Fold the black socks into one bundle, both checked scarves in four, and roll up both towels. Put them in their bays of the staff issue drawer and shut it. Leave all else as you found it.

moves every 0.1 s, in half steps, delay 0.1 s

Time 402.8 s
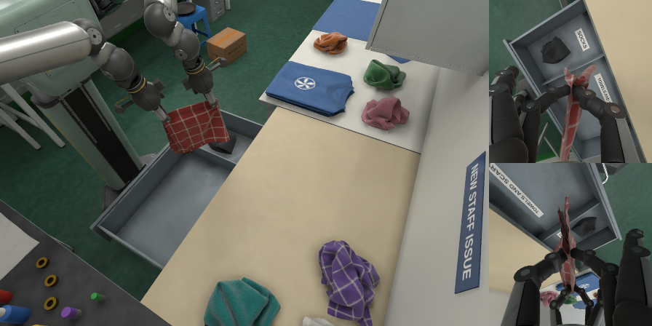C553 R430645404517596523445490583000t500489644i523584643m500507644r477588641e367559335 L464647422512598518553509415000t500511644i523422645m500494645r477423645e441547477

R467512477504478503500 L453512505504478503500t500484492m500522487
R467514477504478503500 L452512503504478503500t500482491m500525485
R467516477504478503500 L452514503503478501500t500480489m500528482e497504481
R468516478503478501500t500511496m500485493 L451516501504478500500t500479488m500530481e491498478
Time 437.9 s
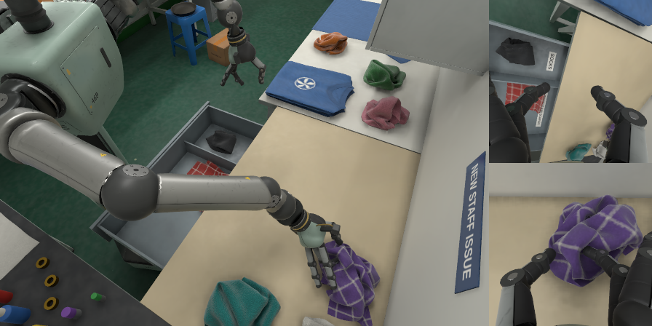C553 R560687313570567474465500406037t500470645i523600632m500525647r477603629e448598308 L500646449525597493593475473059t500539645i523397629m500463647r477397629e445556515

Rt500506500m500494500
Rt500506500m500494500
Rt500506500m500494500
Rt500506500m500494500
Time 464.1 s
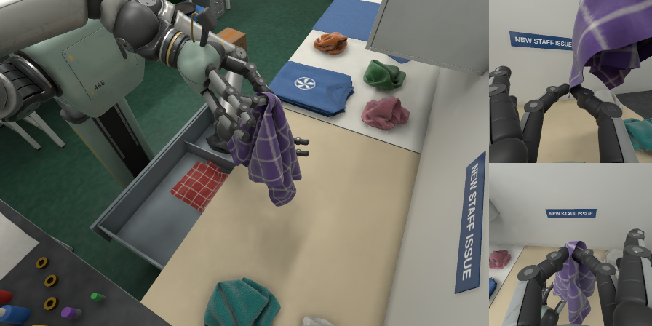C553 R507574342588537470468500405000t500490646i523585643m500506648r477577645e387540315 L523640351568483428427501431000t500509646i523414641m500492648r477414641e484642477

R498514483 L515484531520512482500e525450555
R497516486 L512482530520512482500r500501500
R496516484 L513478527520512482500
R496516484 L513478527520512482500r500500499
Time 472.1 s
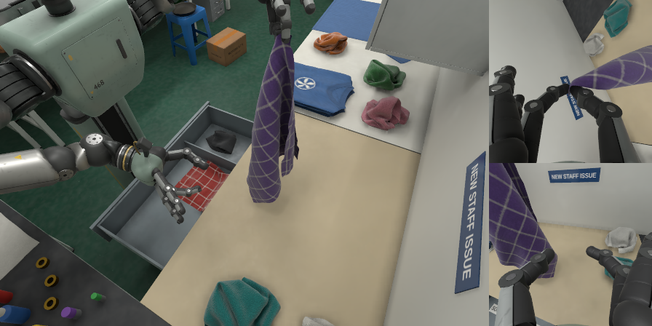C553 R470626335596527487487501401045t500468645i523601631m500530646r477602629e350574290 L517560366517553417489585552000t500509646i523419644m500492648r477422645e484550494

hold
hold
hold
hold
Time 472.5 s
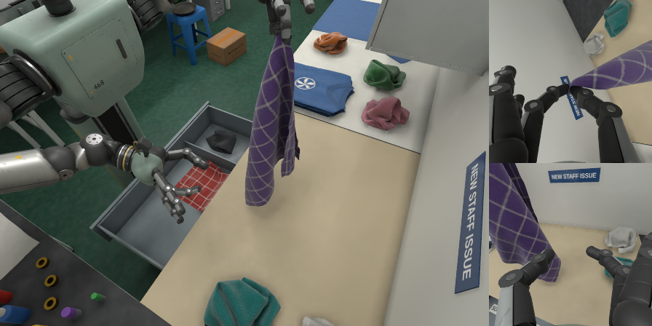C553 R470626335596527487487501401045t500468645i523601631m500530646r477602629e350574290 L517560366517553417489585552000t500509646i523419644m500492648r477422645e484550494

hold
hold
hold
hold
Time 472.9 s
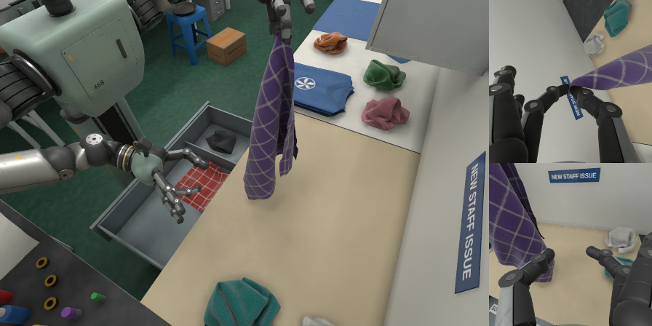C553 R470626335596527487487501401045t500468645i523601631m500530646r477602629e350574290 L517560366517553417489585552000t500509646i523419644m500492648r477422645e484550494

hold
hold
hold
hold
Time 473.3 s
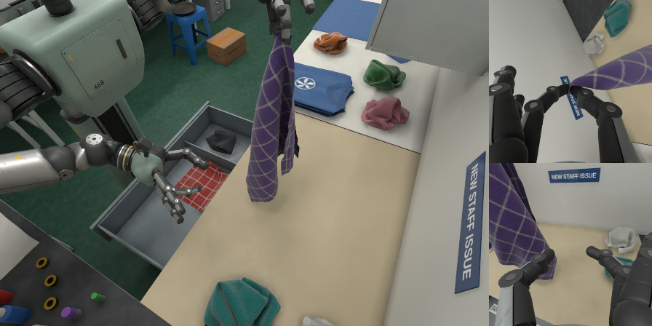C553 R470626335596527487487501401045t500468645i523601631m500530646r477602629e350574290 L517560366517553417489585552000t500509646i523419644m500492648r477422645e484550494

hold
hold
hold
hold
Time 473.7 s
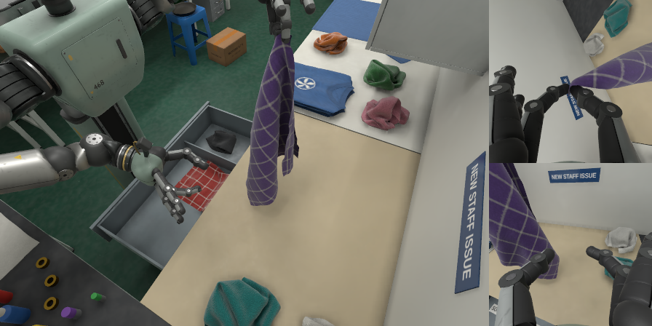C553 R470626335596527487487501401045t500468645i523601631m500530646r477602629e350574290 L517560366517553417489585552000t500509646i523419644m500492648r477422645e484550494

hold
hold
hold
hold
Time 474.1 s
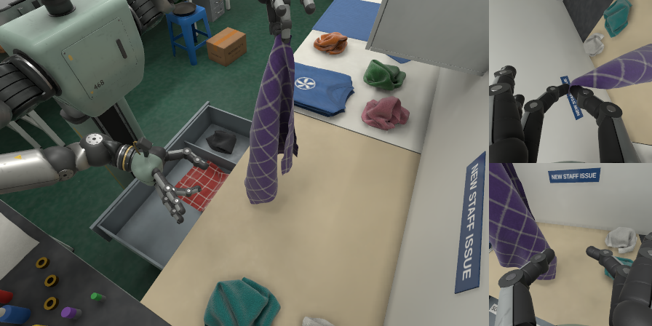C553 R470626335596527487487501401045t500468645i523601631m500530646r477602629e350574290 L517560366517553417489585552000t500509646i523419644m500492648r477422645e484550494

hold
hold
hold
hold
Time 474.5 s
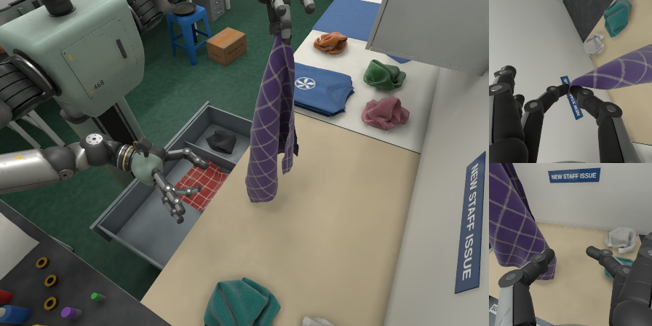C553 R470626335596527487487501401045t500468645i523601631m500530646r477602629e350574290 L517560366517553417489585552000t500509646i523419644m500492648r477422645e484550494

hold
hold
hold
hold
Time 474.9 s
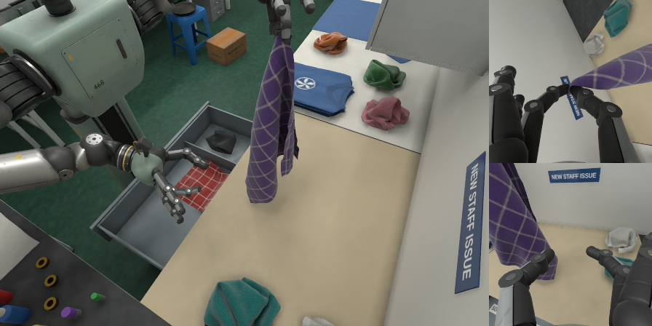C553 R470626335596527487487501401045t500468645i523601631m500530646r477602629e350574290 L517560366517553417489585552000t500509646i523419644m500492648r477422645e484550494

hold
L499498503501490502500
L500498504504482503500
L500496504505478502500
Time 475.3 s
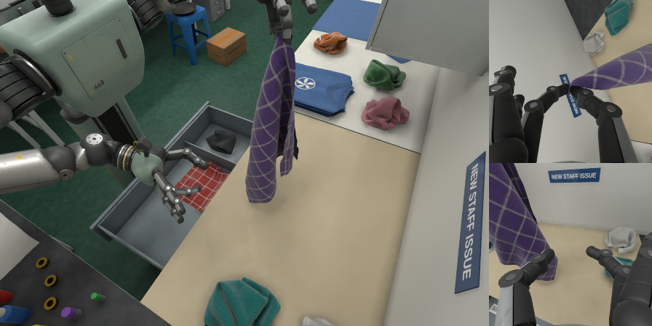C553 R471626335596527487487501401045t500468645i523601631m500530646r477602629e350574290 L517560366521554418486584552000t500509646i523419644m500492648r477422645e484550494

L500496504505478502500e487476484
L500498504505478502500
L502498504505478502500
L502498504504478503500
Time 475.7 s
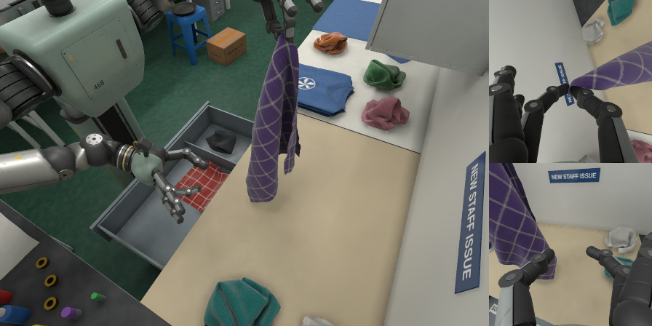C553 R470626335596527487487501401045t500468645i523601631m500530646r477602629e350574290 L518560367533557425476582552000t500509646i523419644m500492648r477422645e482545491

L502496504504478503500
L503498505505478502500
L500498504505476502500
L500496504505476502500
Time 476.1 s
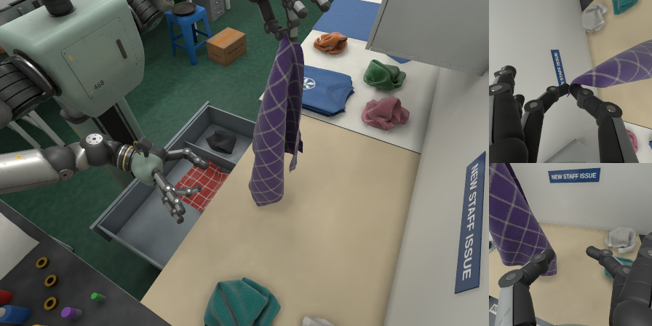C553 R470626335596527487487501401045t500468645i523601631m500530646r477602629e350574290 L519560368544561434466580550000t500509646i523419644m500492648r477422645e479541486

L502496504505478502500
L502498504504478503500
L503498505504478503500e479476466
L503498505504478503500e470470466
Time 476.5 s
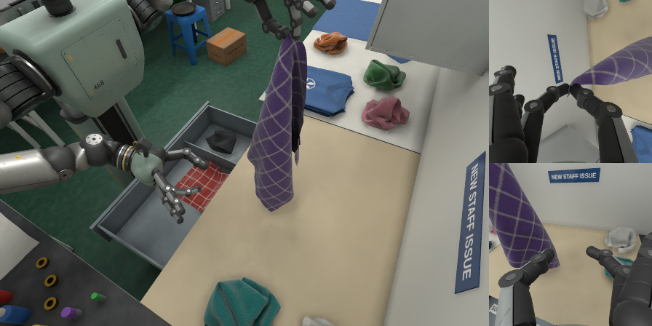C553 R470626335596527487487501401045t500468645i523601631m500530646r477602629e350574290 L520560368553564444456577546000t500509646i523419644m500492648r477422645e476537480

L500498504504478503500e468470467
L500498504503476505500e466470464
L503496505503476505500e466472464
L505498504502478504500
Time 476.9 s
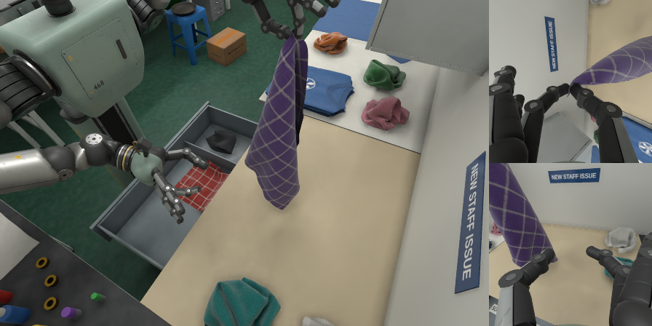C553 R470626335596527487487501401045t500468645i523601631m500530646r477602629e350574290 L521560369559567455446574539000t500509646i523419644m500492648r477422645e469530473

L504498503502478504500e469482460
L503498505503478505500e464480458
L501496506503478505500
L502496504502478504500e470490453
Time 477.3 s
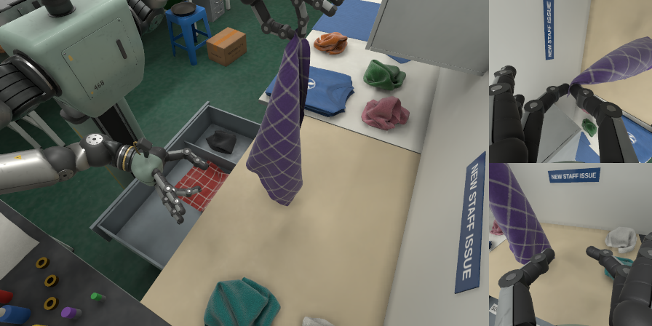C553 R470626334596527487487501401045t500468645i523601631m500530646r477602629e350574290 L522560369564570467438572531000t500509646i523419644m500492648r477422645e462525465

L504498503502476504500e466490450
L503498505502478504500
L504498507503478505500
L506500506503478505500e470506441
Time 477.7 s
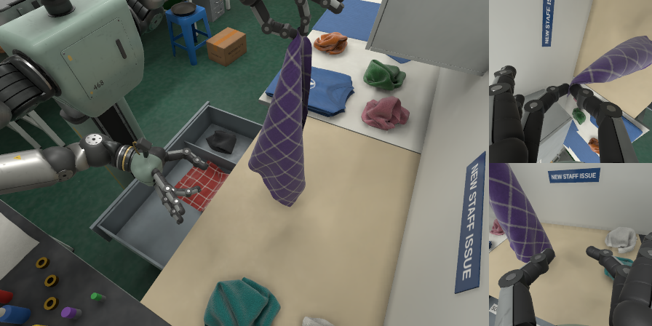C553 R470626334596527487487501401045t500468645i523601631m500530646r477602629e350574290 L523560369566572479431569521000t500509646i523419644m500492648r477422645e456523455

L505498504502480504500e466504446
L499496503501486502500
hold
hold
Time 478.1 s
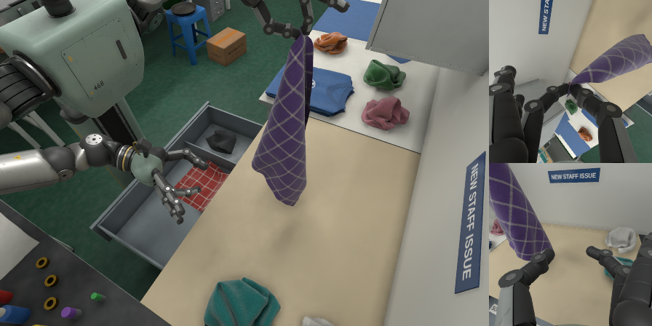C553 R470626334596526487487501401045t500468645i523601631m500530646r477602629e350574290 L524560369566574489427567513000t500509646i523419644m500492648r477422645e450524445

hold
hold
hold
L497500504
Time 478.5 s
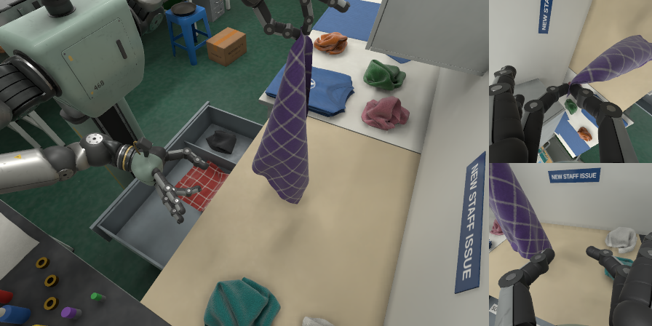C553 R470626335596527487487501401045t500468645i523601631m500530646r477602629e350574290 L524560370566574488427567513000t500509646i523419644m500492648r477422645e450524445

hold
hold
hold
L500498504
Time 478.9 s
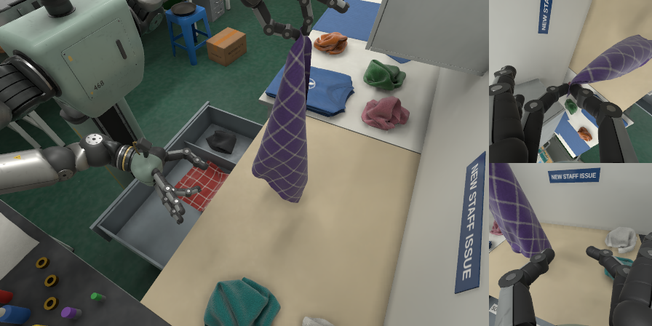C553 R470626335596527487487501401045t500468645i523601631m500530646r477602629e350574290 L524560370566574488427567513000t500509646i523419644m500492648r477422645e450524445

hold
hold
hold
hold
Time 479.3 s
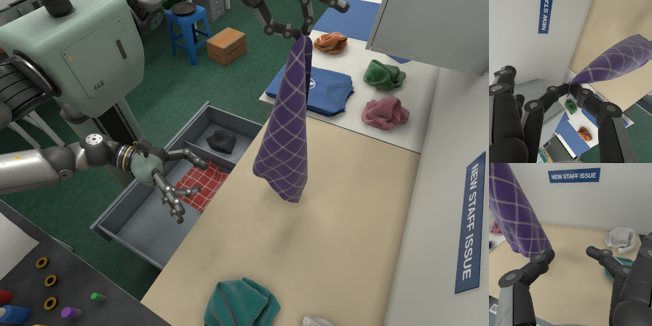C553 R470626334596527487487501401045t500468645i523601631m500530646r477602629e350574290 L524560370566574488427567513000t500509646i523419644m500492648r477422645e450524445

hold
hold
hold
hold
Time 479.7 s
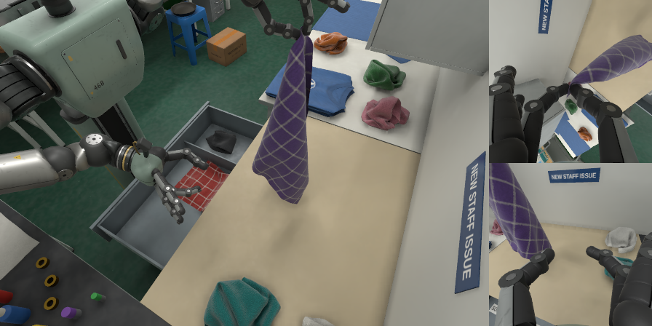C553 R470626335596527487487501401045t500468645i523601631m500530646r477602629e350574290 L524560370566574488427567513000t500509646i523419644m500492648r477422645e450524445

hold
hold
hold
hold
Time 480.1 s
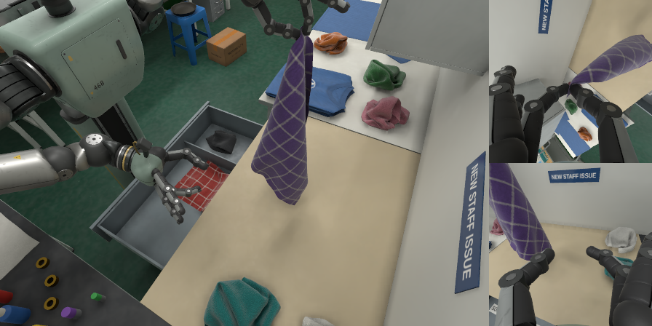C553 R470626334596527487487501401045t500468645i523601631m500530646r477602629e350574290 L524560370566574488427567513000t500509646i523419644m500492648r477422645e450524445

hold
hold
L497498504519522497500
L497498504537544493500
L498498505544552492500e485490497
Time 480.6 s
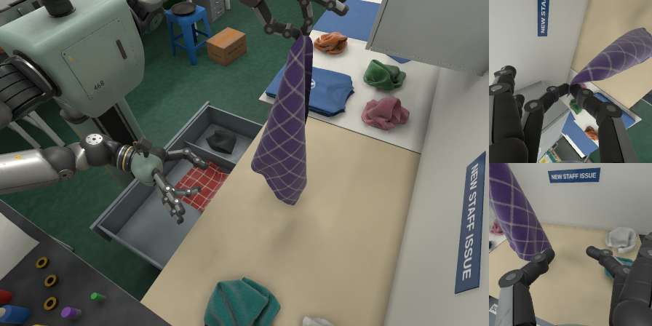C553 R470626334596527487487501401045t500468645i523601631m500530646r477602629e350574290 L524560370566574488430566528000t500509646i523419644m500492648r477422645e450524446

L500498504544550492500
L497498504546552493500
L497498504546552493500
L500498504544550492500
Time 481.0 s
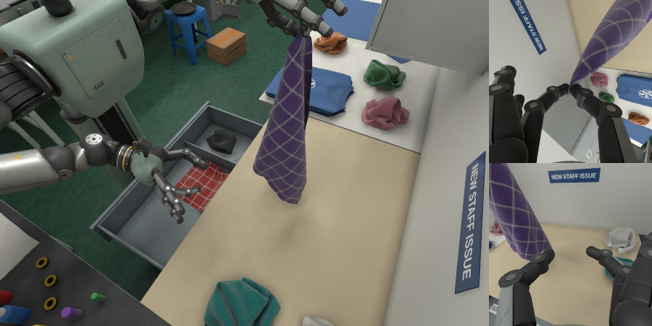C553 R470626335596527487487501401045t500468645i523601631m500530646r477602629e350574290 L524560370566574488454552572000t500509646i523419644m500492648r477422645e446522446

L500498504544552492500
L498498505545552491500
L497498504545552491500e496500493
L497500504546550493500e507506492
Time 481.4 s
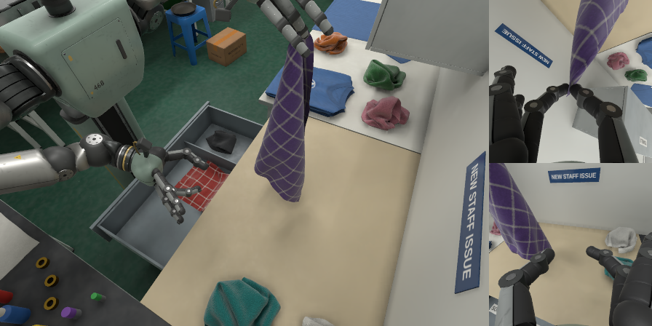C553 R470626335596527487487501401045t500468645i523601631m500530646r477602629e350574290 L524560370566574488490525596000t500509646i523419644m500492648r477422645e443520446

L500500504546550493500
L500498504546552493500e504504495
L497496504544552492500
L497498504545552491500e505506497
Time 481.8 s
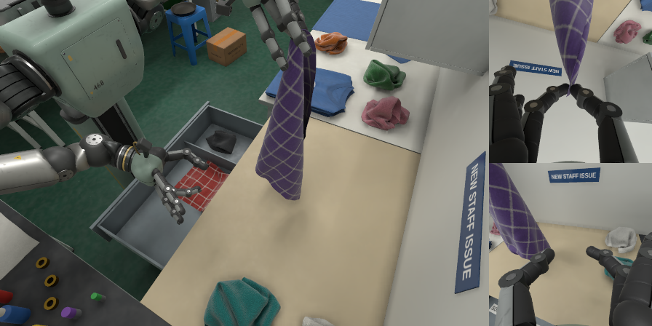C553 R470626334596527487487501401045t500468645i523601631m500530646r477602629e351574290 L524560370566574488528490595000t500508646i523419644m500492648r477422645e444520446

L498498505545552491500
L500500504545550494500e501504493
L499498503546552493500
L499500503546552493500e503504494
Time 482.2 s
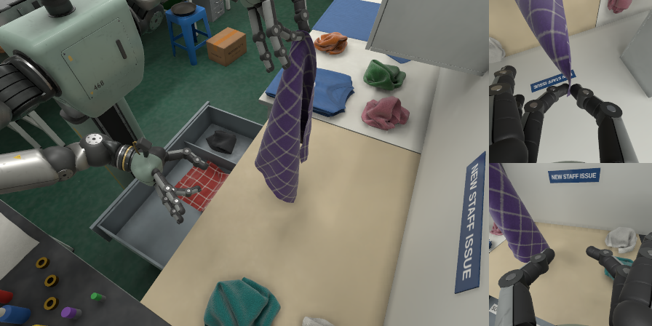C553 R470626335596527487487501401045t500468645i523601631m500530646r477602629e350574290 L524560370566574488559459569000t500508646i523419644m500493648r477422645e444520446

L497498504545550491500
L498498505545550491500e505504497
L498498505544552492500
L500500504546552493500e507506496
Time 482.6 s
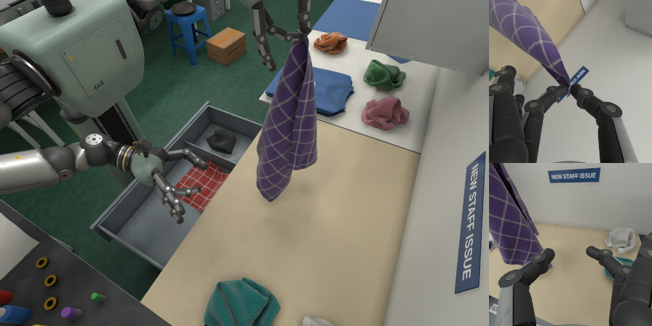C553 R470626334596527487487501401045t500468645i523601631m500530646r477602629e351574290 L524560370566574488574438524000t500508646i523419644m500492648r477422645e443520446

L500498504545550491500
L498498501546552493500e503506494
L497496504546552493500
L498498505544552492500e498500496
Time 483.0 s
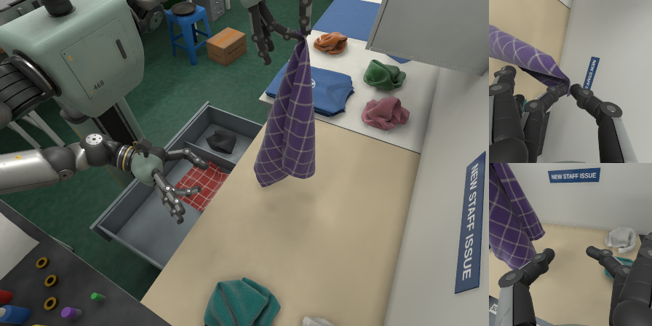C553 R470626334596527487487501401045t500468645i523601631m500530646r477602629e351574290 L524560370566575488570434472000t500508646i523419644m500492648r477422645e444520446

L498498505541548491500e505504497
L498500505525530496500
hold
L499498503
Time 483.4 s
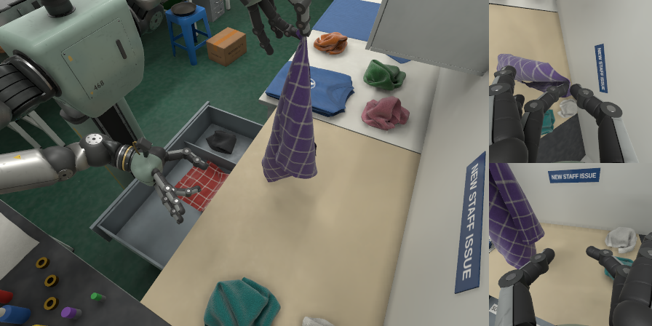C553 R470626335596527487487501401045t500468645i523601631m500530646r477602629e350574290 L524560370566574488554442439000t500508646i523419644m500492648r477422645e444520446

hold
hold
hold
hold
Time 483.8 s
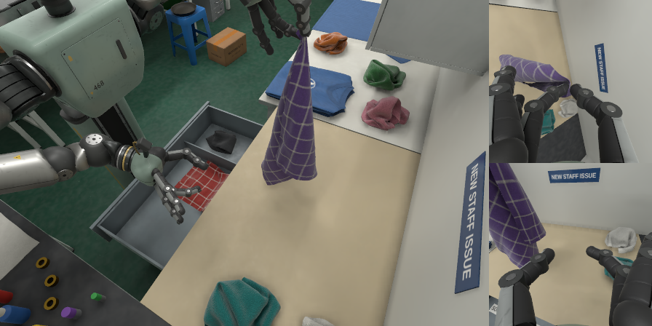C553 R470626334596527487487501401045t500468645i523601631m500530646r477602629e350574290 L524560370566574488554442440000t500508646i523419644m500492648r477422645e444520446

hold
hold
hold
hold
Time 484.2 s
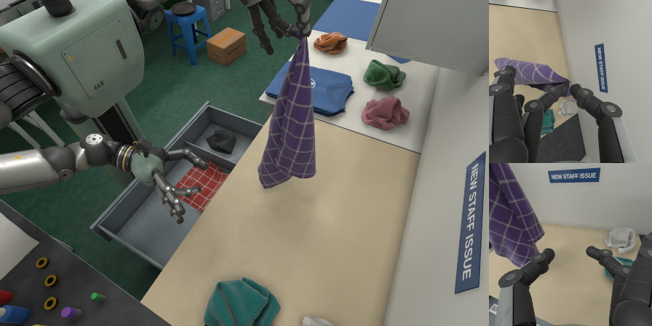C553 R470626335596527487487501401045t500468645i523601631m500530646r477602629e350574290 L524560370566574488554442440000t500508646i523419644m500492648r477422645e444520446

hold
hold
hold
hold
